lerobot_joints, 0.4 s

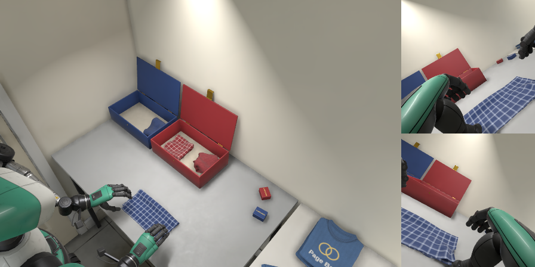R joints 8 59 -57 139 -52 -62 97, 401 -113 68, 65 17 -74, 75 -2 66, 70, tips 15 4 124, 21 89 126, 4 89 125, -12 90 121, -27 91 109. L joints 59 69 -99 141 -39 -55 106, 406 86 81, 54 -31 -78, -76 21 -61, 60, tips 15 -9 124, 21 -84 125, 4 -84 125, -13 -85 121, -27 -86 110. Torso joints 227. Base. Camera 136 -615 1205, 50 47 -73, 68 -73 -1
{"right_j1.pos": 8.1, "right_j2.pos": 58.7, "right_j3.pos": -56.7, "right_j4.pos": 139.5, "right_j5.pos": -51.7, "right_j6.pos": -61.6, "right_j7.pos": 97.2, "right_grip.pos": 73, "right_thumb_x.pos": 14.8, "right_thumb_y.pos": 4.1, "right_thumb_z.pos": 124.1, "right_index_x.pos": 20.8, "right_index_y.pos": 88.6, "right_index_z.pos": 125.7, "right_middle_x.pos": 4.1, "right_middle_y.pos": 89.0, "right_middle_z.pos": 125.4, "right_ring_x.pos": -12.2, "right_ring_y.pos": 89.9, "right_ring_z.pos": 121.5, "right_little_x.pos": -27.2, "right_little_y.pos": 90.9, "right_little_z.pos": 108.6, "left_j1.pos": 58.9, "left_j2.pos": 68.9, "left_j3.pos": -99.1, "left_j4.pos": 140.9, "left_j5.pos": -38.6, "left_j6.pos": -55.0, "left_j7.pos": 105.9, "left_grip.pos": 63, "left_thumb_x.pos": 14.7, "left_thumb_y.pos": -9.0, "left_thumb_z.pos": 124.1, "left_index_x.pos": 21.1, "left_index_y.pos": -84.1, "left_index_z.pos": 125.0, "left_middle_x.pos": 4.2, "left_middle_y.pos": -84.4, "left_middle_z.pos": 125.0, "left_ring_x.pos": -12.8, "left_ring_y.pos": -85.0, "left_ring_z.pos": 121.4, "left_little_x.pos": -27.3, "left_little_y.pos": -86.4, "left_little_z.pos": 109.6, "t1.pos": 226.9, "forward.pos": 0.0, "left.pos": 0.0, "turn_left.pos": 0.0}

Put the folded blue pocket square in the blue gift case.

{"right_j1.pos": 12.0, "right_j2.pos": 62.6, "right_j3.pos": -52.2, "right_j4.pos": 140.0, "right_j5.pos": -39.0, "right_j6.pos": -59.2, "right_j7.pos": 94.0, "right_grip.pos": 73, "right_thumb_x.pos": 14.9, "right_thumb_y.pos": 4.2, "right_thumb_z.pos": 124.1, "right_index_x.pos": 20.8, "right_index_y.pos": 88.8, "right_index_z.pos": 125.7, "right_middle_x.pos": 4.2, "right_middle_y.pos": 88.4, "right_middle_z.pos": 125.3, "right_ring_x.pos": -12.1, "right_ring_y.pos": 89.5, "right_ring_z.pos": 121.9, "right_little_x.pos": -27.3, "right_little_y.pos": 91.9, "right_little_z.pos": 108.3, "left_j1.pos": 68.3, "left_j2.pos": 68.9, "left_j3.pos": -97.5, "left_j4.pos": 138.1, "left_j5.pos": -18.5, "left_j6.pos": -40.4, "left_j7.pos": 93.4, "left_grip.pos": 63, "left_thumb_x.pos": 14.8, "left_thumb_y.pos": -9.5, "left_thumb_z.pos": 124.0, "left_index_x.pos": 21.1, "left_index_y.pos": -84.0, "left_index_z.pos": 125.0, "left_middle_x.pos": 4.2, "left_middle_y.pos": -83.8, "left_middle_z.pos": 125.0, "left_ring_x.pos": -12.7, "left_ring_y.pos": -85.2, "left_ring_z.pos": 121.4, "left_little_x.pos": -27.2, "left_little_y.pos": -86.4, "left_little_z.pos": 109.6, "t1.pos": 226.9, "forward.pos": -0.2, "left.pos": 0.2, "turn_left.pos": 0.0}
